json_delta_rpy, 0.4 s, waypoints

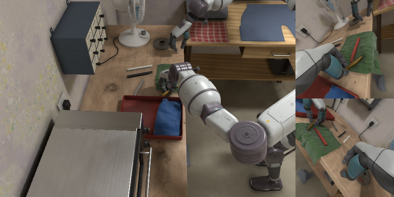R 669 -337 876, 0 -1 -100, 91 42 -1, 24, tips 21 36 153, 30 80 155, 6 81 154. L 717 -2 844, -1 0 -100, -63 78 1, 6, tips 21 -44 153, 30 -72 155, 5 -70 155. Base. Camera 700 984 1855, 9 -67 -74, -100 -9 -4

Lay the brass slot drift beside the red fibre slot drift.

{"right": {"position": {"x": -0.2, "y": 0.0, "z": 0.2}, "thumb": {"thumb_x": 0.1, "thumb_y": -0.5, "thumb_z": 0.8}, "index": {"index_x": 0.0, "index_y": 0.1, "index_z": 0.0}, "middle": {"middle_x": 0.0, "middle_y": 0.1, "middle_z": 0.0}}, "left": {"position": {"x": -4.6, "y": -11.4, "z": 16.7}, "rotation": {"roll": -0.3, "pitch": -0.6, "yaw": 4.8}, "grip": 0.00, "thumb": {"thumb_x": 2.2, "thumb_y": -18.3, "thumb_z": -5.8}, "index": {"index_x": -0.6, "index_y": 12.9, "index_z": -4.7}, "middle": {"middle_x": 0.5, "middle_y": 6.9, "middle_z": -3.0}}, "base": {"forward": -0.1, "left": 0.0, "turn_left": 0.0}}
